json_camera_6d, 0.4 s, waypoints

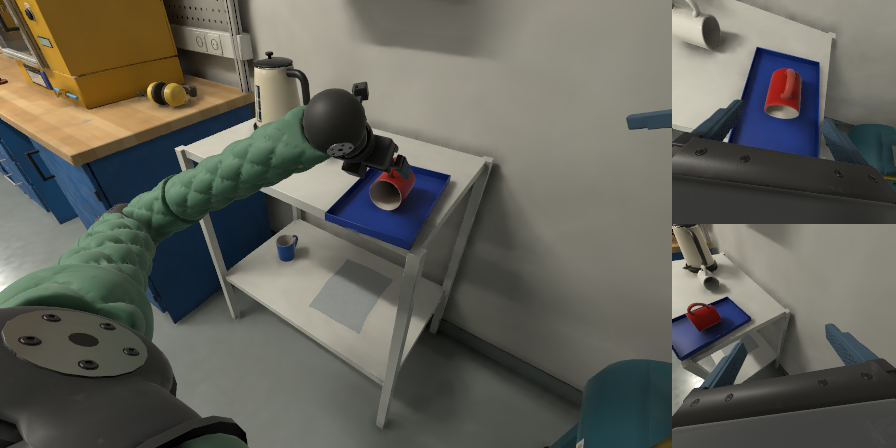R 483 -173 466, -15 -19 97, 89 -45 5, 110. L 81 -116 641, 40 12 91, 85 32 -41, 110. Camera 453, 0 -78 -63
{"right": {"position": [0.483, -0.173, 0.466], "rotation": [-0.426, -0.873, -0.236, 0.892, -0.449, 0.049], "gripper": 0.110}, "left": {"position": [0.081, -0.116, 0.641], "rotation": [0.338, -0.941, -0.027, 0.854, 0.319, -0.412], "gripper": 0.110}}

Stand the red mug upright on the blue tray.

{"right": {"position": [0.482, -0.173, 0.465], "rotation": [-0.427, -0.873, -0.237, 0.892, -0.450, 0.049], "gripper": 0.110}, "left": {"position": [0.091, -0.106, 0.656], "rotation": [0.340, -0.940, -0.025, 0.853, 0.319, -0.412], "gripper": 0.110}}
